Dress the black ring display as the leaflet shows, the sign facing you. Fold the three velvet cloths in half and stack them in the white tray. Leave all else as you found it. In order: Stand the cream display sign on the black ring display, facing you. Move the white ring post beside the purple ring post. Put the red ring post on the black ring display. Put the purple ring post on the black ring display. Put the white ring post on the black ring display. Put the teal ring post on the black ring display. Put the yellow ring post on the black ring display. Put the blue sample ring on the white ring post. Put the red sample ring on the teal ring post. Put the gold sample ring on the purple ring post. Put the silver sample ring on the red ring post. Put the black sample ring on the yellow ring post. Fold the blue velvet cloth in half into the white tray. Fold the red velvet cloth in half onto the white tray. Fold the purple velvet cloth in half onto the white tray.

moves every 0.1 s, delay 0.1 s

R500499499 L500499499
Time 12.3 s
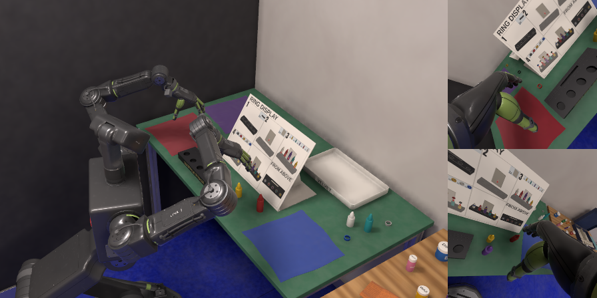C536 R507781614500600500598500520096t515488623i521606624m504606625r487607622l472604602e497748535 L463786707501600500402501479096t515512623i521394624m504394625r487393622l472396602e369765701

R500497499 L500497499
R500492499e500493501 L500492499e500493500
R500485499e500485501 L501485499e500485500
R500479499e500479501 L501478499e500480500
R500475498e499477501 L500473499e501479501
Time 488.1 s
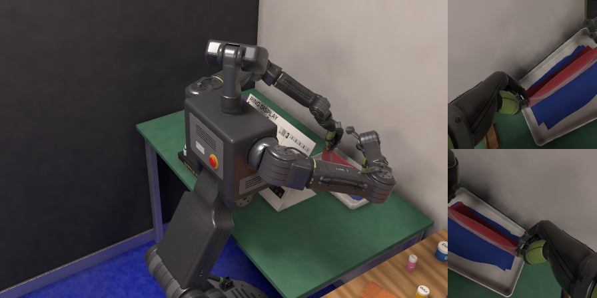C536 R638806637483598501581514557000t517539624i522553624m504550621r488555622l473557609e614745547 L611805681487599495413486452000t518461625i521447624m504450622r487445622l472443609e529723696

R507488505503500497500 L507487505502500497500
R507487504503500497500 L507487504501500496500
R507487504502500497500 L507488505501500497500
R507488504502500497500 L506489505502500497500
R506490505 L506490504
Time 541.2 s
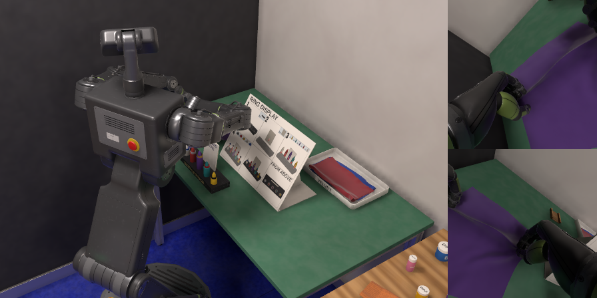C536 R488822728497600508586499550000t516540624i521554624m505549621r488555622l473557609e514753652 L463827773500600501409500458025t515473624i521433626m504433625r488432622l473430609e391748716

Lt501490500i501505500m500507499l499505500
Lt501490499i500506500m500508498r500505500l500505500
Li500507499m500508498r500506499l500505500
Li499508498m500507498r501506499l501505500
Li499509497m501507497r501505499l501504500
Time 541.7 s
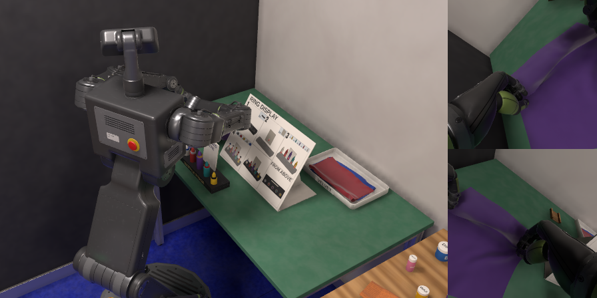C536 R488822728497600508586499550000t516540624i521554624m505549621r488555622l473557609e514753652 L463827773500600501409501458003t516459624i522439626m504443624r487441622l472439610e391748716

Li499508498
Li500507498r500501500
hold
Li500505498
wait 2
L500497498
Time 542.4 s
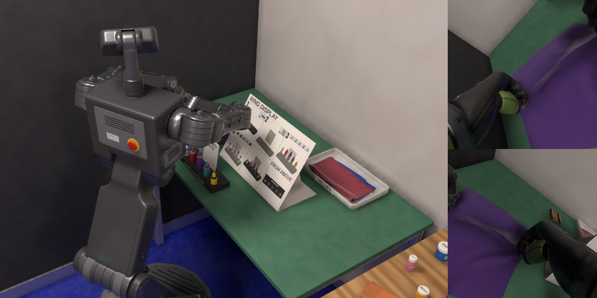C536 R488822728497600508586499550000t516540624i521554624m505549621r488555622l473557609e514753652 L463827773500600501409500458000t516458624i521447624m505449622r488445622l473443610e391748716

L500495498
L500493498
L501493498
L501494498
hold
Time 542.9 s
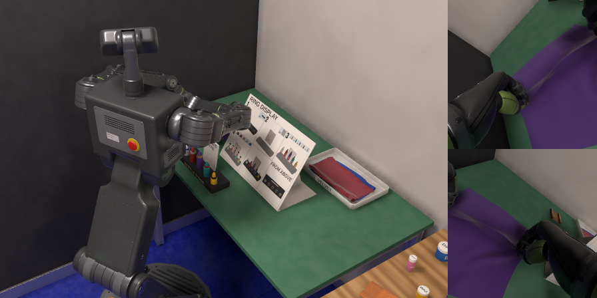C536 R488822728497600508586499550000t516540624i521554624m505549621r488555622l473557609e514753652 L463826773500600501409500458000t516459624i521448624m505449622r488445622l473443610e390747717

hold
hold
Lt499515501i500485502m499483504r500489500l500491500
L501497498t500521501i501478502m499477504r500483500l499479500
L501496499t499522500i500481501l499484500
L502495499i500487500m500488500r500490500l501489500
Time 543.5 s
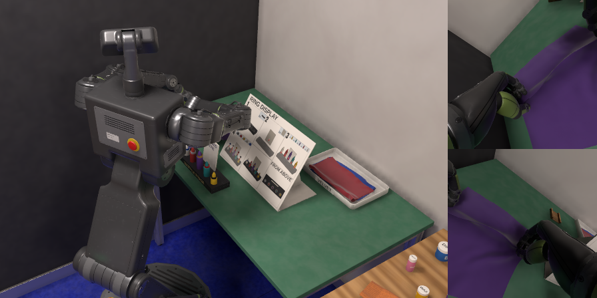C536 R488822728497600508586499550000t516540624i521554624m505549621r488555622l473557609e514753652 L463825773500600501409500458028t516474625i522431626m504431625r487432622l472429610e390747717

L502495499i499494500r500492500l501494499
L501495498
L501496498t500501500
Lm500499500
L501497498
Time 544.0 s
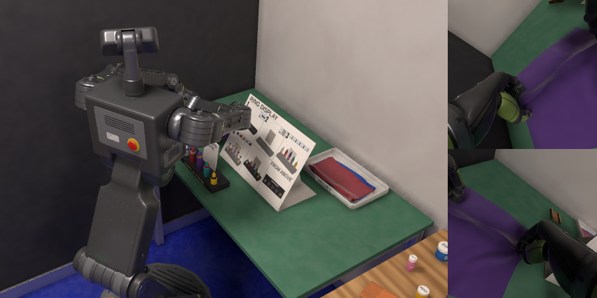C536 R488822728497600508586499550000t516540624i521554624m505549621r488555622l473557609e514753652 L464824773500600501409500458046t515484624i521423625m504423625r487422622l473421609e390746717

hold
hold
hold
L500499499
L501501499499500501500
L503503499499500503500
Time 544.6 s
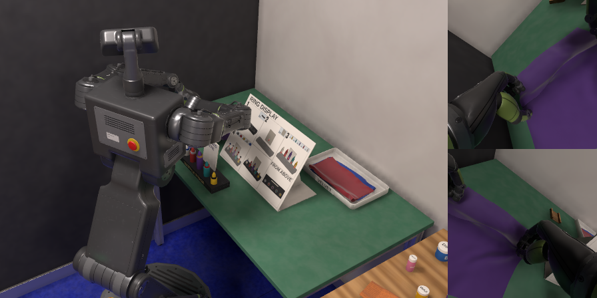C536 R488822728497600508586499550000t516540624i521554624m505549621r488555622l473557609e514753652 L464824774500600501409500457046t515484624i521423625m504423625r487422622l473420609e390746717

L504503499499500504500
L504503498499500503500
L502502498
L500502498500500501500
L500501498
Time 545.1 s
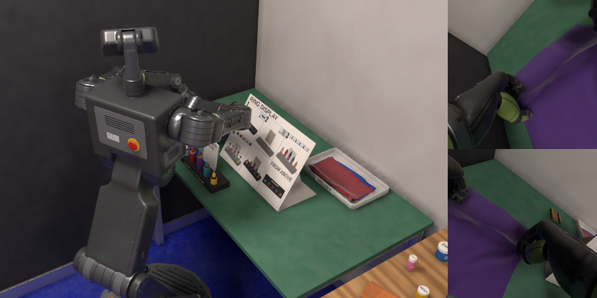C536 R489822728497600508586499550000t516540624i521554624m505549621r488555622l473557609e514753652 L465826774495600499410495458046t515484624i521423625m504422625r487422622l473420609e396748716

L501500498
L500499498
L500499498
hold
hold
L500499498i500499500
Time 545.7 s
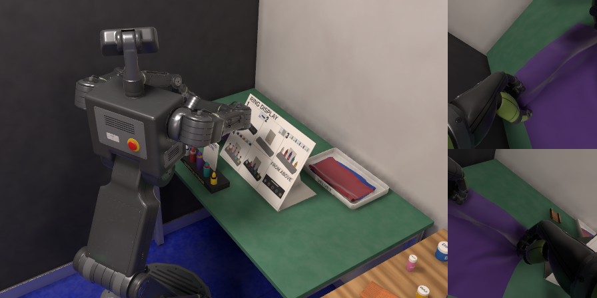C536 R488822728497600508586499550000t516540624i521554624m505549621r488555622l473557609e514753652 L465827774495600499410495458046t515484624i521424625m504423625r487422622l473420609e398749715

L501499498
L502499499i500498500
L503499499
L504499499
L504499499m500499501
L503499499i501497500
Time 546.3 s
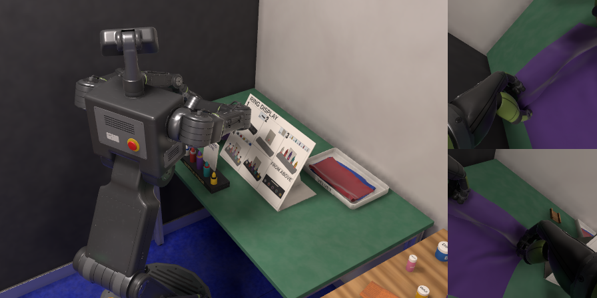C536 R488822728497600508586499550000t516540624i521554624m505549621r488555622l473557609e513753652 L466827775495600499410495458045t515484624i521424625m504423625r487422622l473420609e400749714

L503499499
L503499499
hold
L501499498i500498501m499497501
Lm499496501
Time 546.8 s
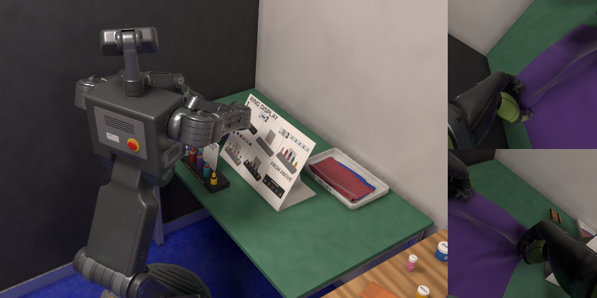C536 R488822728497600508586499550000t516540624i521554624m505549621r488555622l473557609e513753652 L468827775495600499410495458045t515484624i522423625m504425625r487422622l473420609e403750713

hold
hold
Li500497500m500496500
hold
L501499498i499497500
L502499499
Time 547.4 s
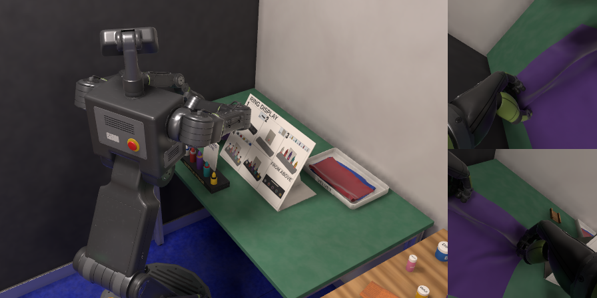C536 R488822728497600508586499550000t516540624i521554624m505549621r488555622l473557609e513753652 L468827775495600499410495458046t515484624i521423625m504422625r487422622l473420609e403750713

L502499499
L502499498i500497500
L502499498m501499500
L502499498m501499501
L501499498
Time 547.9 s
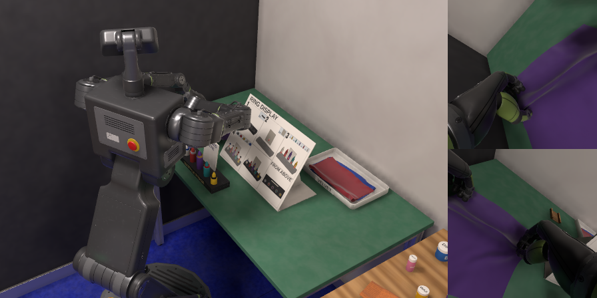C536 R488822728497600508586499550000t516540624i521554624m505549621r488555622l473557609e513753652 L469827776495600499410495458047t515484624i521423625m504422625r487422622l473420609e406751712

Lm500499501
L500499497
hold
hold
L500497497
L499495497i501498501
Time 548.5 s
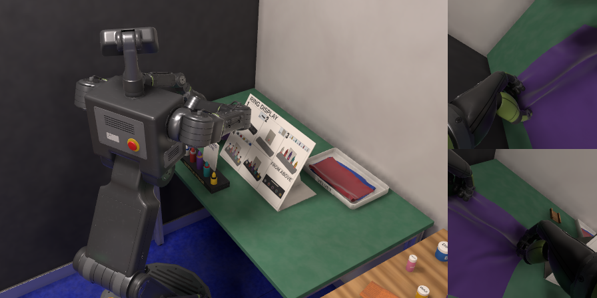C536 R488822728497600508586499550000t516540624i521554624m505549621r488555622l473557609e513753652 L470827776495600499410495458046t515484624i521422625m504423625r487422622l473420609e408751712

L499495497
Li500502500
Lm500501499
L499497497
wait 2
L499497497t500493500i500508500m500507500r500507500l500508500
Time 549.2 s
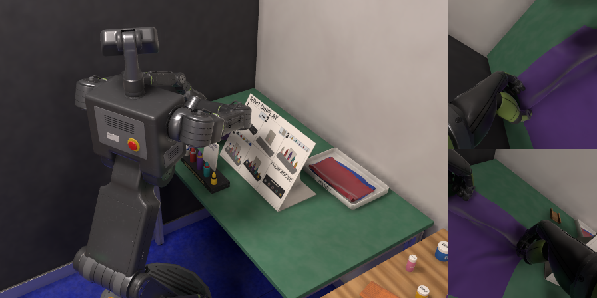C536 R488822728497600508586499550000t516540624i521554624m505549621r488555622l473557609e514753652 L469826776495600499410495458047t515484624i521422626m504422625r487422622l473420609e406750713

L498497497501499499500t500488500i500513500m500511500r500512500l500513500
L497496497t500489500i500513500m500512500r500512500l500512500
L496496496501499498500t500491500i500507500m500505500r500505500l500505500
L497495496502499498500t500497500i500503500m500505500r500504500l500503500
L496495496502498498500t500501500i500502499m499500500r500506500l500505500
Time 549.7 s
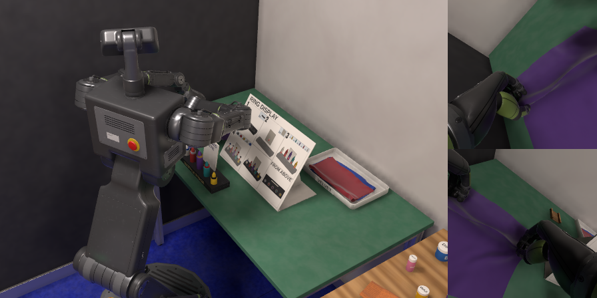C536 R488822728497600508586499550000t516540624i521554624m505549621r488555622l473557609e514753652 L469825776497600500410497457022t515472624i521436626m504434625r487435622l473433609e401749714

L497495496501499498500t501495499i500506499m500502500r500508500l500507500
L497496496501499498500t501500500i500501500m500499500r500501500l500501500
L497497496t501495499i500502500m500502500r500502500l500502500
L496498497t500501500i500497500r500496500l500496500
hold
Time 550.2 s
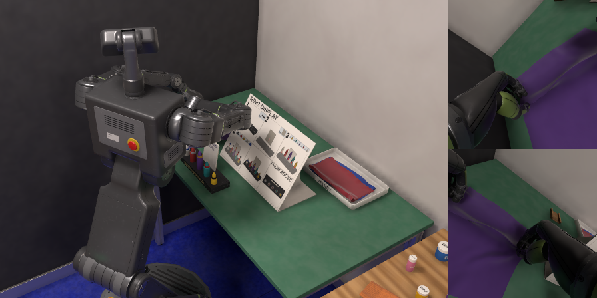C536 R488822728497600508586499550000t516540624i521554624m505549621r488555622l473557609e514753652 L467824775500600502411501454016t516469624i521439625m504436625r487440622l473438609e394747716

hold
hold
L500499497
L500500497
L500501498
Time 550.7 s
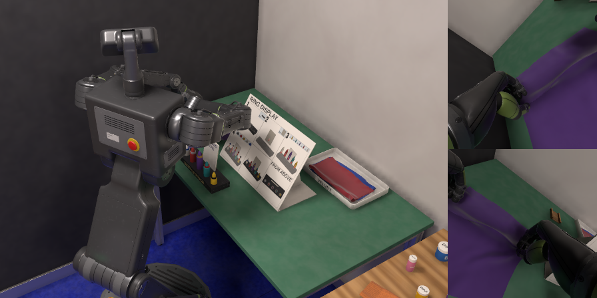C536 R488822728497600508586499550000t516540624i521554624m505549621r488555622l473557609e514753652 L466824775500600502411501455017t516469624i521437625m504437625r487437622l473435609e394747716

L500502498
L500503498
L501502498
L500501498
L500501497t500498500i500501500r500505500l499505500
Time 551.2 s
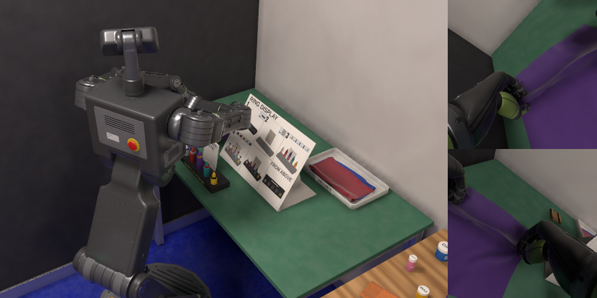C536 R488822728497600508586499550000t516540624i521554624m505549621r488555622l473557609e514753652 L467826775500600502411501455017t516469624i521437625m504437625r487437622l473435609e395749716

L500501497t500493498i500503499m500502499
L500500498t500492498i500504499l500504500
Lr500502500
Lt500498500l500501500
hold
